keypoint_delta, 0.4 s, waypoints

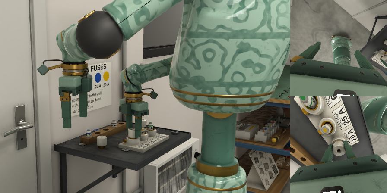R -37 414 1379, 1 100 1, 68 0 -74, 35. L -187 272 1041, 0 100 0, 20 0 98, 110. Base. Camera 1369, 0 20 98, 100 -1 0

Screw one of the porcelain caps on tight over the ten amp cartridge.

R498500497544500502450501497 L499501499500499500500499500 B500500500
